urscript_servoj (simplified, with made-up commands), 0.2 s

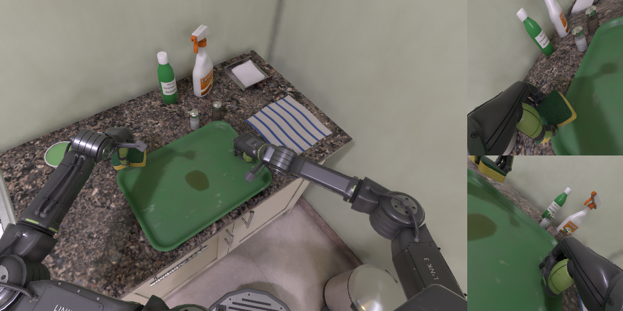R joints 80 -3 -97 61 -124 28 -145, 580 208 927, 20 24 -95, 61 73 31, 0, tips 21 45 80, 17 48 125, 6 44 74, -10 40 66, -22 39 60. L joints 44 86 -44 92 74 -56 21, 477 539 981, -1 1 -100, -98 -20 0, 45, tips 16 -11 125, 21 -72 125, 4 -70 125, -13 -66 122, -27 -66 110. Torso joints 436. Camera 83 191 1694, 54 3 -84, 16 -98 7
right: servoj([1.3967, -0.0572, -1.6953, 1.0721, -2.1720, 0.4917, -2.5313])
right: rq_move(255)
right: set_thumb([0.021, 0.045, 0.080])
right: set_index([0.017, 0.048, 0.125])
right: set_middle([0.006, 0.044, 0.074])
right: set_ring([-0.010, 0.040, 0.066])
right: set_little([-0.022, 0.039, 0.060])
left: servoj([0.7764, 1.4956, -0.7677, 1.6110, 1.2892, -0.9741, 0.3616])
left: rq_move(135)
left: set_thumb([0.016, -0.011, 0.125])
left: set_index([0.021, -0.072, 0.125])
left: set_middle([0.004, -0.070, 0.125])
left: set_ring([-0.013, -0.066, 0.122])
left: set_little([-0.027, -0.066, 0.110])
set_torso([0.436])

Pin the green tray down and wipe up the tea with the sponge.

right: servoj([1.3949, -0.0589, -1.6956, 1.0708, -2.1758, 0.4907, -2.5290])
right: set_index([0.017, 0.048, 0.124])
right: set_middle([0.006, 0.043, 0.075])
right: set_ring([-0.010, 0.040, 0.067])
left: servoj([0.7405, 1.5620, -0.7769, 1.7398, 1.3828, -0.9137, 0.2731])
left: rq_move(176)
left: set_thumb([0.015, -0.019, 0.124])
left: set_index([0.021, -0.069, 0.125])
left: set_middle([0.004, -0.068, 0.124])
left: set_ring([-0.012, -0.064, 0.122])
